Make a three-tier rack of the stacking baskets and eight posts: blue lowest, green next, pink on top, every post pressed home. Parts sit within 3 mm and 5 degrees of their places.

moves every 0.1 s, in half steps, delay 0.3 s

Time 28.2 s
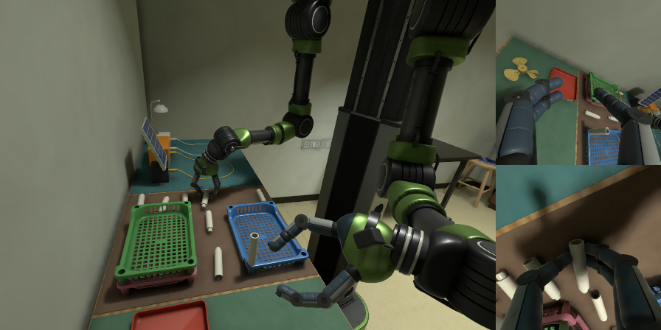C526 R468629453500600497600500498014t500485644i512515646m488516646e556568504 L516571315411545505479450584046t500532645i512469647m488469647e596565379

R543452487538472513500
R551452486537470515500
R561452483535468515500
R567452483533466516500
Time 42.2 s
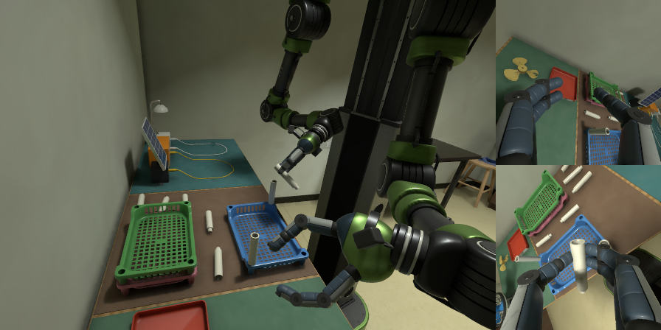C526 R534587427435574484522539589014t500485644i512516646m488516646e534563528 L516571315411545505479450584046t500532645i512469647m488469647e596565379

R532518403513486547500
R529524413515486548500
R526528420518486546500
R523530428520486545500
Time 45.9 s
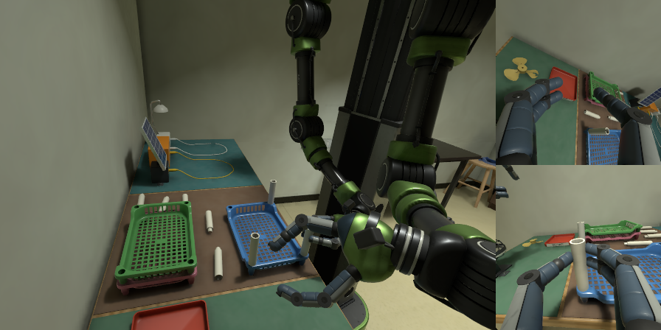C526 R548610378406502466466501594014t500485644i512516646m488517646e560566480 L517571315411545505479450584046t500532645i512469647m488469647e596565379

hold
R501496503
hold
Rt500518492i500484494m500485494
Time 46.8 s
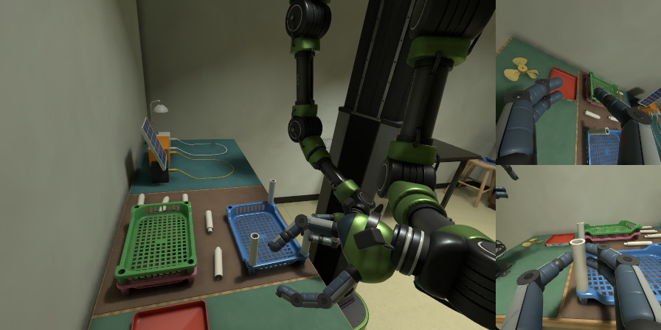C526 R548609378406503466466501594015t500485644i512517647m488517647e559567481 L517571315411545505479450584046t500532645i512469647m488469647e596565379

R502496505t500497500
R518486510
R535472514498500495500t500497501i500502500
R538454520491500484500t500497501m500501500
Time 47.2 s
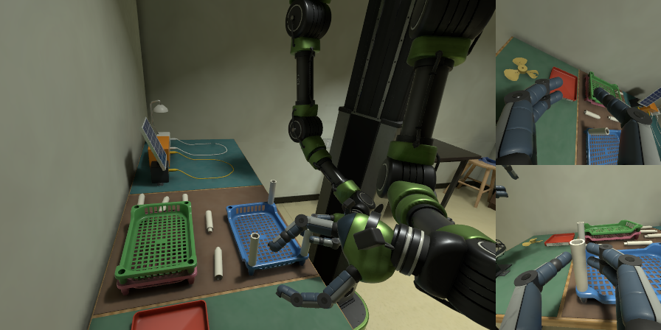C526 R548609378406503466466501594022t500481644i512520647m488521647e559567481 L517571315411545505479450584046t500532645i512469647m488469647e596565379

R526440524485500471500t500497501
R498436531482504462500
R470438538481508457500
R437448546484516456500t500499500
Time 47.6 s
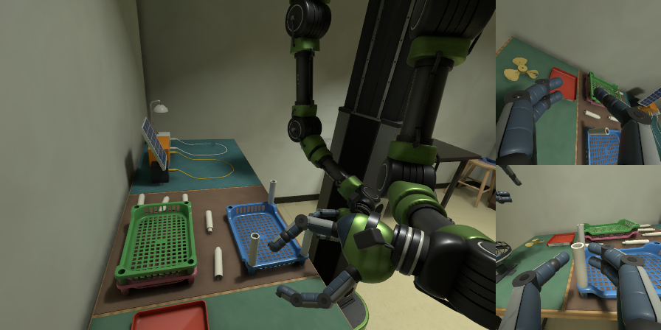C526 R552605380406507466466504594028t500478645i512523647m488522647e559567483 L517571315411545505479450584046t500532645i512469647m488469647e596565379

R413456550485520459500
R392466555486526461500
R380474557487530464500
R372480557489534466500
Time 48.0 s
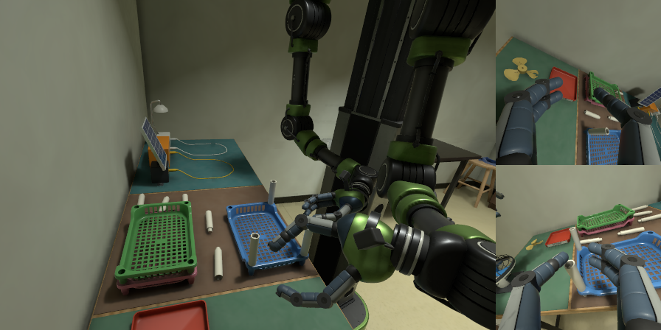C526 R547596386408526469474520594029t500476646i512523647m488523647e553569493 L516571315411545505480450584046t500532645i512469647m488469647e596565379

R368488555490536469500
R366492555489538471500
R367496553488540473500
R367500553488542473500
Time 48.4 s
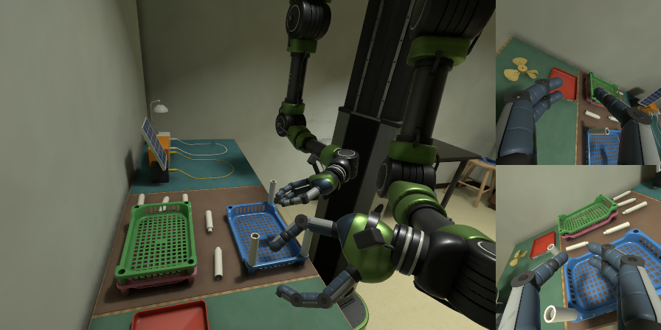C526 R528593394411543482494529595030t500476645i512523647m488523647e548569502 L517571315411545505479450584046t500532645i512469647m488469647e596565379

R367504553488542474500
R366506550487542476500
R366510550486542478500
R366512550486544478500
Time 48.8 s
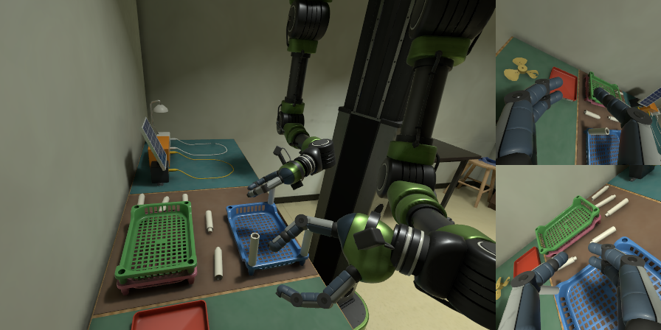C526 R507593402417556497520534592030t500476645i512523647m488523647e549569506 L517571315411545505479450584046t500532645i512469647m488469647e596565379

R364514550485544478500
R364516550485542478500
R363518547484542479500
R362522549482540479500
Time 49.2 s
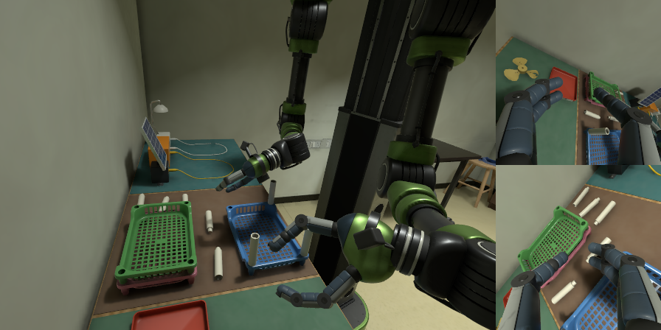C526 R486595410426567511545535582030t500476645i512523647m488523647e550569504 L517571315411545505479450584046t500532645i512469647m488469647e596565379

R362524549482540479500
R362528549480538478500
R364530550480538478500
R364534548478536477500
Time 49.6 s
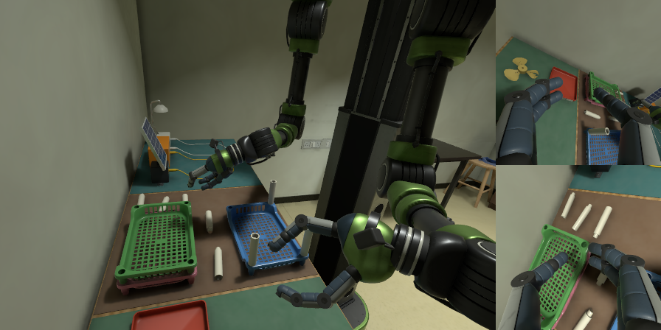C526 R464598417439577520566535566030t500476645i512523647m488523647e548569496 L517571315411545505479450584046t500532645i512469647m488469647e596565379

R364538548476536477500
R369542547475534474500
R374546545473532474500
R386550540472530471500
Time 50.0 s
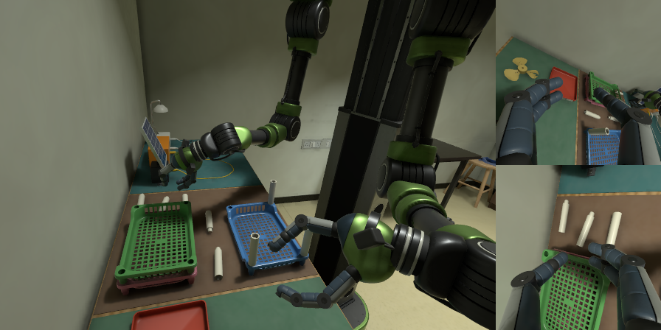C526 R443603424454586522582532547030t500476645i512523647m488523647e540568488 L517571315411545505479450584046t500532645i512469647m488469647e596565379

R400554537470528470500
R417556530471526469500
R434556525470524470500
R454554518475518474500
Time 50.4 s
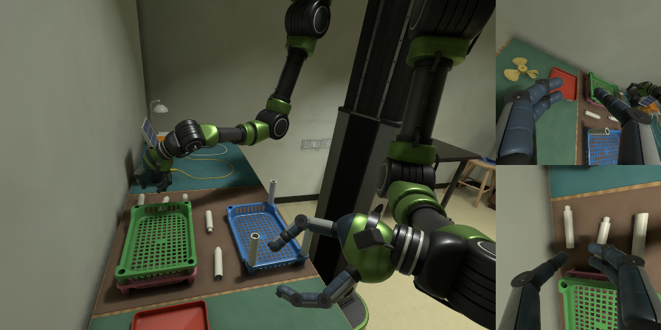C526 R424611430471594516593523528030t500476645i512523647m488523647e527564480 L516571315411545505479450584046t500532645i512469647m488469647e596565379

R473548512481512483500
R487532508489506490500
R496518505
hold
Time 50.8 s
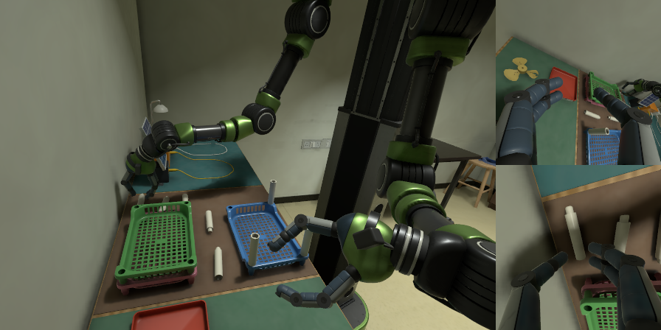C526 R414621433488599504598511514030t500476645i512523647m488523647e513559477 L516571315411545505479450584046t500532645i512469647m488469647e596565379

hold
hold
hold
R501512503
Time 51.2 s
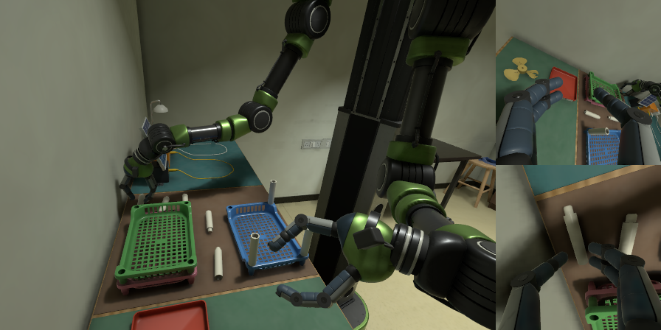C526 R413624434492600501599508512030t500476645i512523647m488523647e510557477 L517571315411545505479450584046t500532645i512469647m488469647e596565379

R502524501499502502500
R502534501
R504534501
R503530503
R501522503
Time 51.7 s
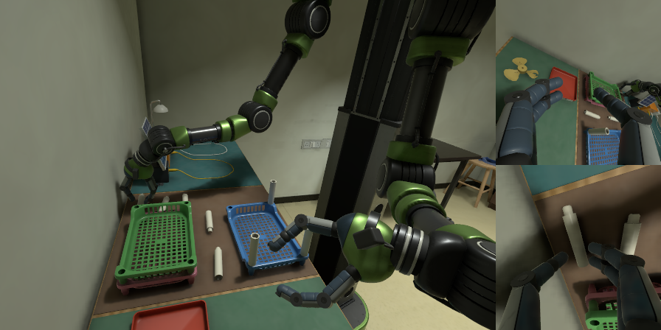C526 R413626433491600501599509511030t500476645i512523647m488523647e510557477 L516571315411545505479450584046t500532645i512469647m488469647e596565379

R501514503
hold
hold
hold
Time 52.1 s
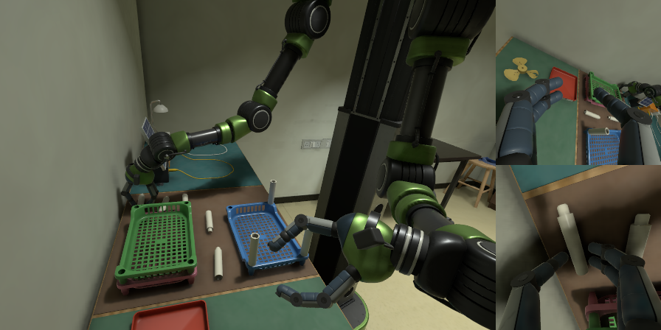C526 R413631434491600501599509511030t500476645i512523647m488523647e509557476 L516571315411545505479450584046t500532645i512469647m488469647e596565379

hold
R501504503t500505500i500494500m500496500
R501506503501500498500
Rt500505500m500495500
Rt500505500i500494500m500496500
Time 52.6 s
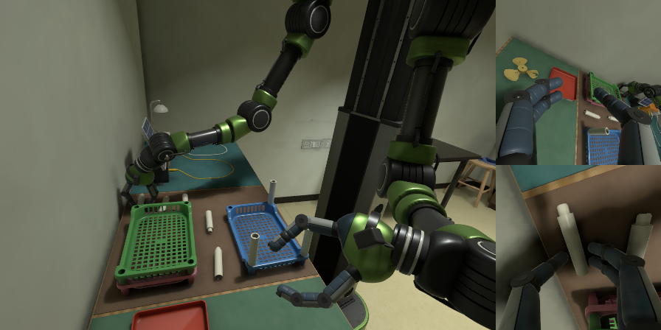C526 R413631433491600501599509511030t500476645i512523647m488523646e509557476 L517571315411545505479450584046t500532645i512469647m488469647e596565379

Rt500505500i500495500m500496501
Rt500499500i500495500m500499501
Rt500505498i500496498m500498499
Rt500515494i500489496m500490497
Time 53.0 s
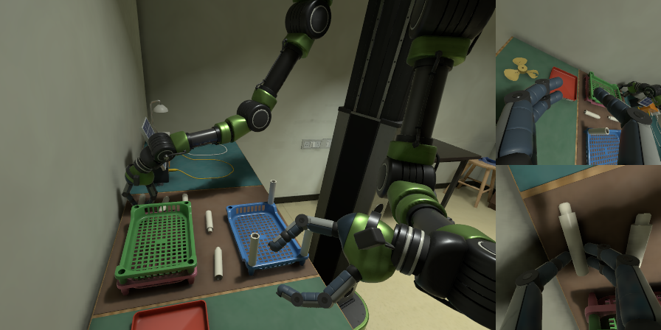C526 R413631433492600501599508511019t500482646i512516647m488519646e508556476 L517571315411545505479450584046t500532645i512469647m488469647e596565379

Rt500524488i500483492m500483493
Rt500526487i500480491m500481493
R501498503t500524488m500481493
R501492503499500502500
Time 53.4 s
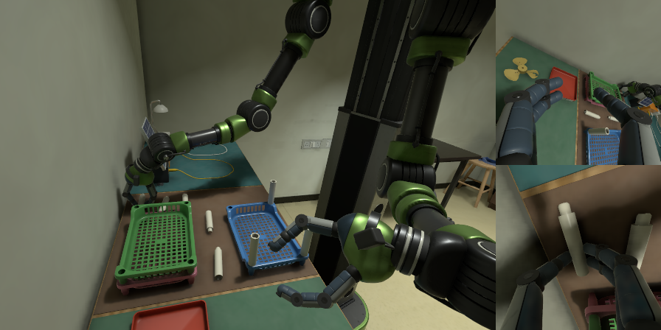C526 R413632433492600501599508511016t500484645i512515646m488518646e508556476 L517571315411545505479450584046t500532645i512469647m488469647e596565379

R501482503497500503500
R503470503494502506500t500523489
R508466503485506514500
R513468505476512521500
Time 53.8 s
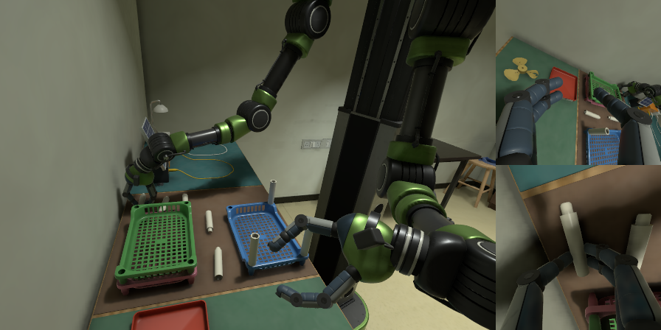C526 R413631433492600501599508511014t500485644i512515646m488518646e509556476 L516571315411545505479450584046t500532645i512469647m488469647e596565379

R520470505469514527500
R526470505465514528500
R537468503462512529500
R545466503458510528500
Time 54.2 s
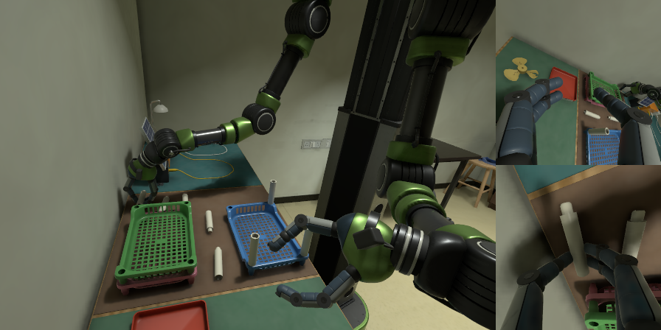C526 R414626433484598493598516506014t500485644i512515646m488518646e514560479 L516571315411545505479450584046t500532645i512469647m488469647e596565379

R557462501457508527500
R567460502455506525500
R578460500454504522500
R587460499453502519500
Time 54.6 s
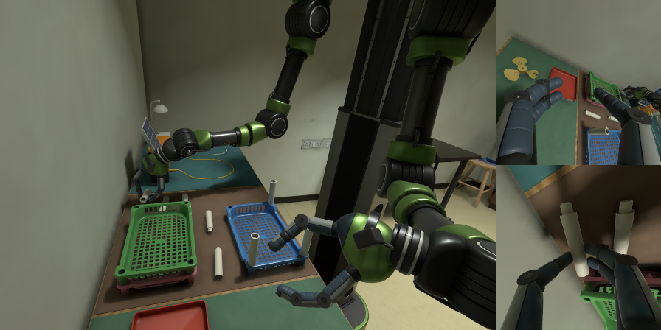C526 R419622433469592475595531495014t500485644i512515646m488518646e527565487 L516571315411545505479450584046t500532645i512469647m488469647e596565379

R598458498452498517500
R606458499451496512500
R613458497450492510500
R620460498451490506500
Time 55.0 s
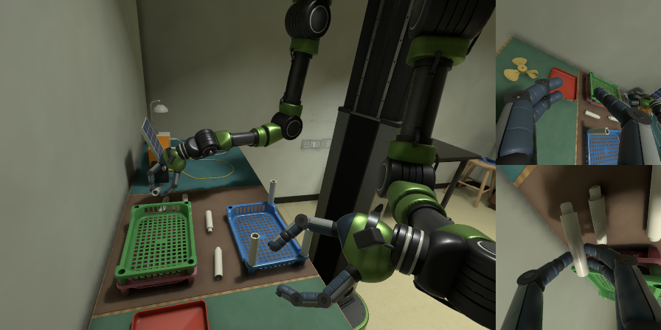C526 R429616433459580457591539485014t500485644i512515646m488518646e543569496 L517571315411545505479450584046t500532645i512469647m488469647e596565379

R623460494451486502500
R625464495452484498500
R622466496451484494500
R620472496452482492500
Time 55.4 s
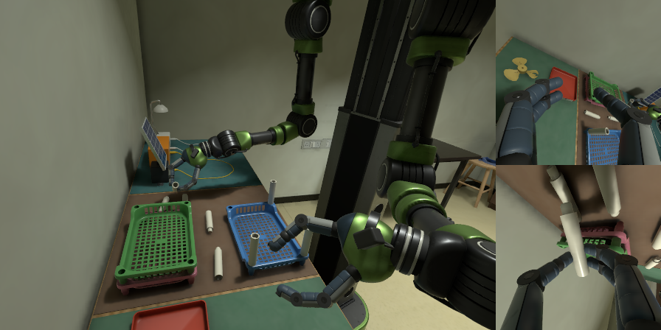C526 R448608432456562435589539476014t500485644i512515646m488518646e561568506 L517571315411545505479450584046t500532645i512469647m488469647e596565379

R616476496453482488500t500522489i500479490m500480492
R609482496455480484500
R601488495456480480500e551478524 Le499500497
R592494496459480477500
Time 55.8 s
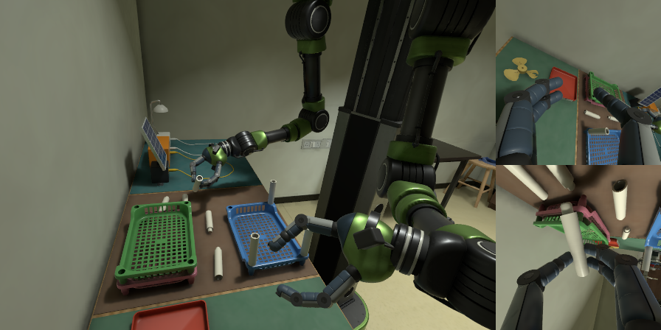C526 R467603431464544417593529476014t500485644i512515646m488518646e575564514 L517571315411545505479450584046t500532645i512469647m488469647e596565379

R582504497460480475500
R569506497461482473500
R554516498462484470500
R539522499464486470500
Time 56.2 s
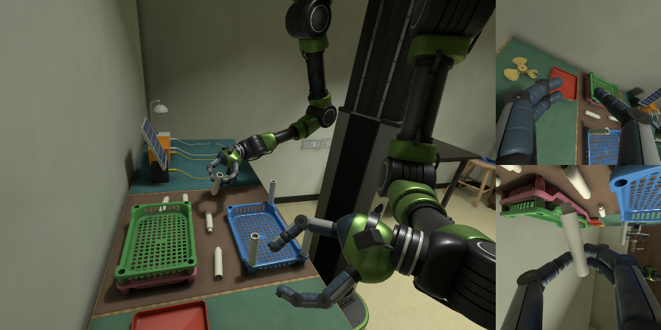C526 R483600430477526406597514480014t500485644i512515646m488518646e584560518 L517571315411545505479450584046t500532645i512469647m488469647e596565379

R525530500471488475500
R515532501479492482500
R506526500
R504516501496498494500
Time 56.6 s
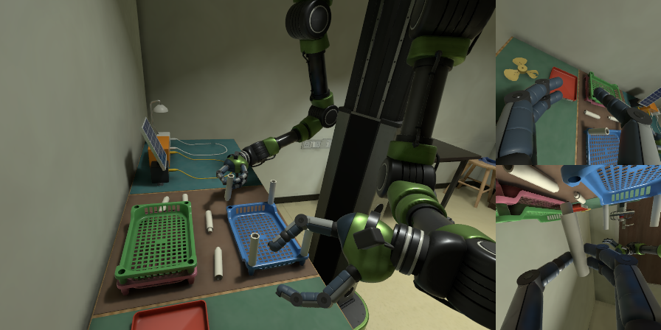C526 R492602429488509401599495487014t500485644i512515646m488518646e586559518 L517571315411545505479450584046t500532645i512469647m488469647e596565379

hold
hold
hold
hold
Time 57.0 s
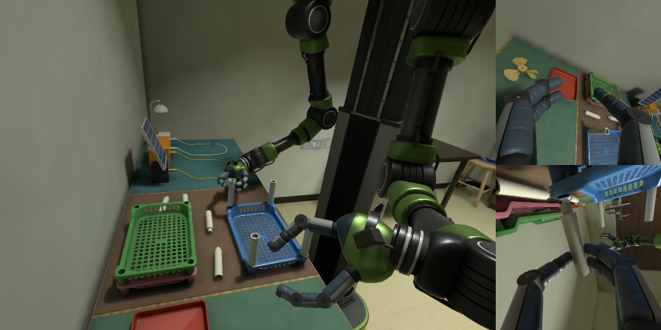C526 R493606429491503401599488490014t500485644i512515646m488518646e584561515 L516571315411545505479450584046t500532645i512469647m488469647e596565379

R499500502498500499500
R497500501
R497504501499500497500
R499508502
R501510503t500521490
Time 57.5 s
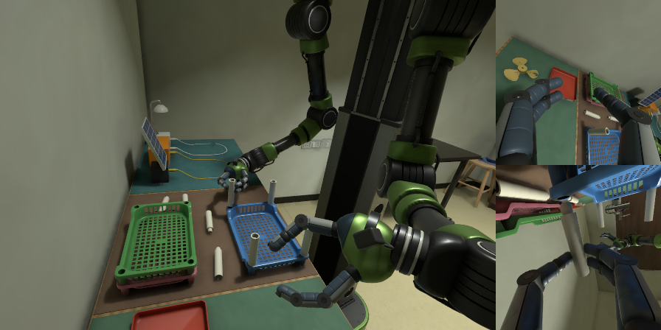C526 R493606429491503400599488490014t500485644i512515646m488518646e584561515 L516571315411545505479450584046t500532645i512469647m488469647e596565379

R501512503
R501516503
R501520503
R502524501
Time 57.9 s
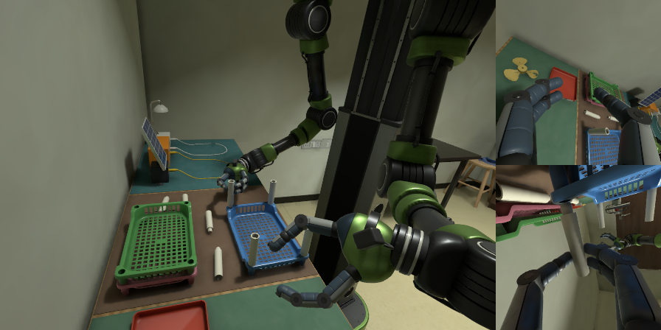C526 R492607429491503400599487490014t500485644i512515646m488518646e583561515 L516571315411545505479450584046t500532645i512469647m488469647e596565379

R502526501
R502524501
R501528503
hold
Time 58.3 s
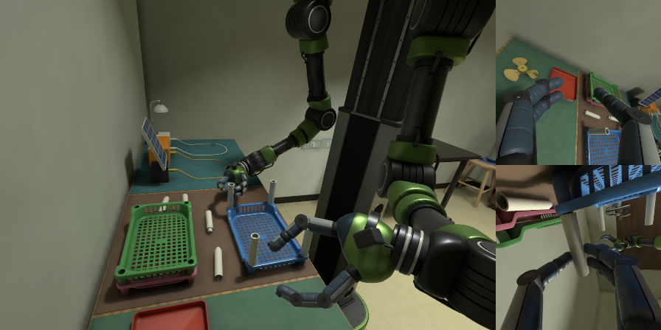C526 R492610429491503400599487490014t500485644i512515646m488518646e582562514 L516571315411545505479450584046t500532645i512469647m488469647e596565379

Rt500523488i500480491m500481493
R503516503
R503506503
R503498503
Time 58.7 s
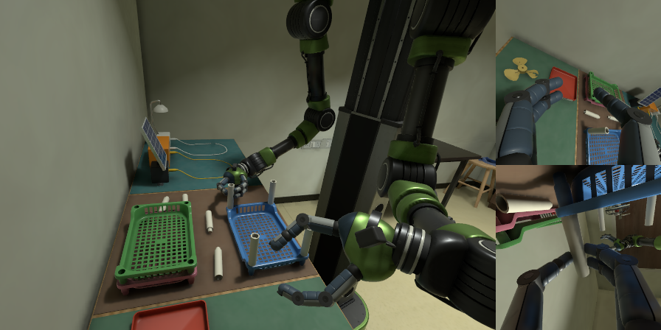C526 R492611429491501400599487491014t500485644i512515646m488518646e580562514 L517571315411545505480450584046t500532645i512469647m488469647e596565379

R503492503
R501490503
R501492503500500500500
hold
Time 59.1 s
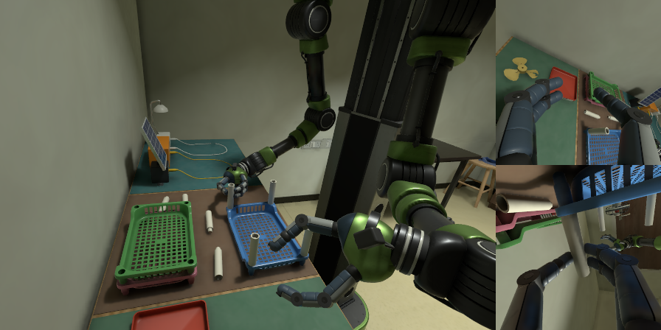C526 R492611429491502400599487491014t500485644i512515646m488518646e581562514 L517571315411545505479450584046t500532645i512469647m488469647e596565379

hold
hold
hold
R501502503t500518492i500484494m500486495
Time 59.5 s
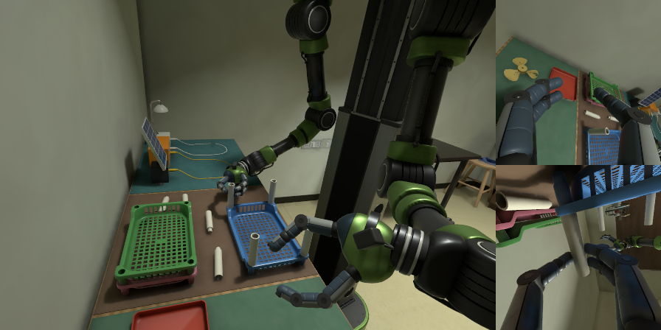C526 R492610429491503400599487491014t500485644i512515646m488518646e582562514 L516571315411545505479450584046t500532645i512469647m488469647e596565379

R501506503t500506498i500495499m500495499
Rt500499500i500501500m500501500
Rt500498500i500502500m500502500
R502500501t500497500i500503500m500503500
R503496503t500497500i500504500m500504500 L499500504
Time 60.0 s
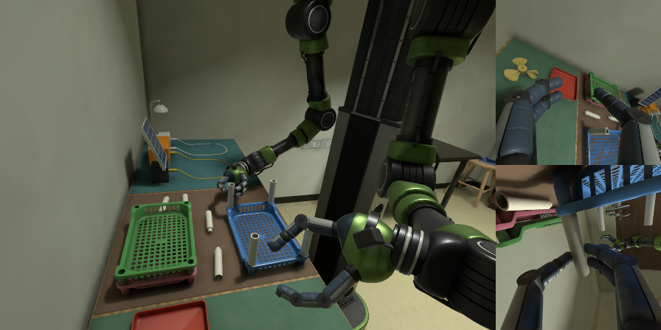C526 R492611429491503400599487491016t500484644i512516647m488519646e582562514 L516571315411545505479450584046t500532645i512469647m488469647e596565379

R504486518502500501500t500486500i500513499m500512500 L482510515499500496500
R504478535506502502500t500485501i500514500 L460520528497500490500
R506478538516504508500t500488501 L431534546497504484500
R506484530529508514500 L407544559497508480500
